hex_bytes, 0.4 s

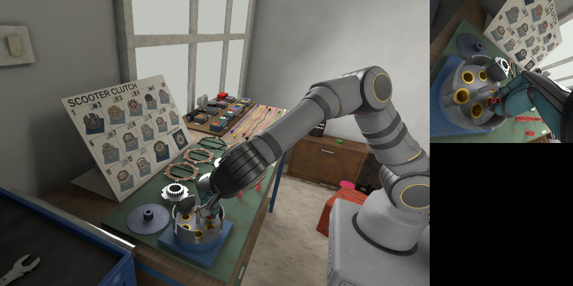R 18 393 426, 14 99 9, -56 0 83, 5, tips 13 25 105, 13 49 106, 6 37 55. Base. Camera 1279, 3 45 89, 100 -7 0

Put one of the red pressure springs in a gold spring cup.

802801812800800800E477FA7A980A7F8857806800800800800800800
